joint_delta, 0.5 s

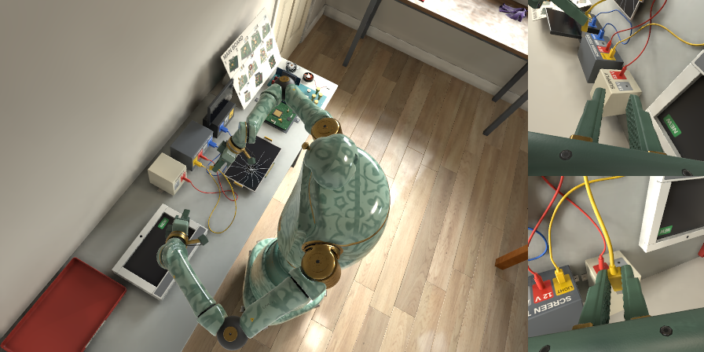R joints 69 59 -72 134 79 -82 109, 431 -168 195, 44 30 -84, 9 92 38, 14. L joints 69 44 -70 94 137 -61 47, 496 69 225, 0 -87 -50, -1 50 -87, 25. Torso joints 368. Base. Camera 350 618 1525, -7 -51 -86, -98 -12 15

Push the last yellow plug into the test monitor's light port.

R459755529526546604317487 L500500500500499500501500 B500500500
